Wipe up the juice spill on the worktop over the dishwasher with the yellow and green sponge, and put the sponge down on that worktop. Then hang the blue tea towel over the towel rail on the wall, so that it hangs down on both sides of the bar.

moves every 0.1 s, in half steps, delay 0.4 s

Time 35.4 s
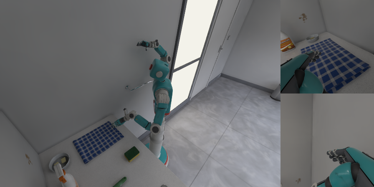C535 R506565503468530410417445512064t510492581i514569582m503570583r492570580l481569568e565605546 L458698429454579542573507568063t510525569i514412570m503412571r491412569l480417555e535687406

Lt502486510i497515509m501551479r501556485l505549506
Lt500488507i498512506m502534473r502544469l506552483
Lt499493503l504534473
Lr501505485l502510478
Lm500501498l500501493
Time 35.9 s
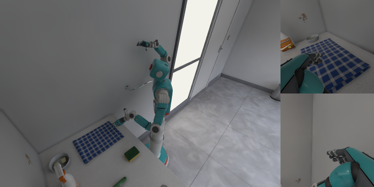C535 R506565503468530410417445512064t510492581i514569582m503570583r492570580l481569568e565605546 L458698429454579542573507568063t511520575i512419576m502437576r491430576l480423561e535687406

L500500498
L492514496r500500499l500500499
L482532495
L472550495502498500500e485502511
L468558494l500500499
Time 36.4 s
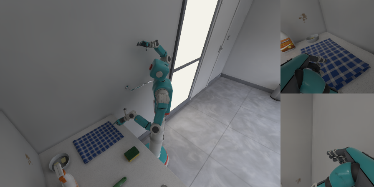C535 R506565503468530410417445512064t510492581i514569582m503570583r492570580l481569568e565605546 L458698429454579542573507568048t510508581i510431582m504471549r493474544l486474542e535687406

L476556493
L486546497l500500499
L494540498l501500499
L498532498
L502518498
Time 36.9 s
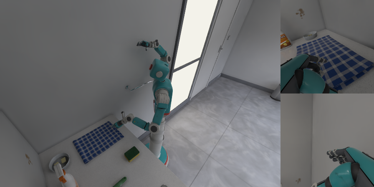C535 R506565503468530410417445512064t510492581i514569582m503570583r492570580l481569568e565605546 L452708428454578542573506568047t510508581i510431582m504471549r493474544l486474541e533687408

L502506500
hold
hold
hold
L502502498
